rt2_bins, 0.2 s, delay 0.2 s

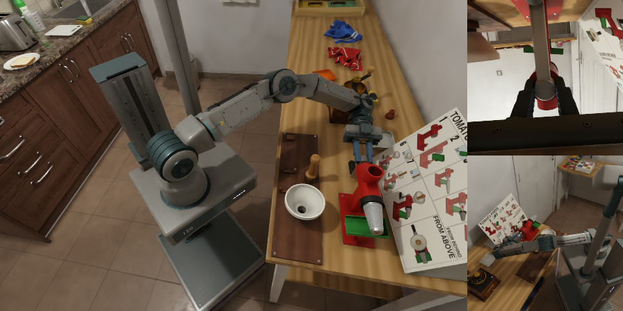R 359 503 937, 64 -74 -22, 75 66 0, 25. Base. Camera 525 -91 1571, -55 34 -76, 60 80 -8

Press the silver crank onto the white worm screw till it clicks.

0 129 125 133 129 128 129 255 128 128 128
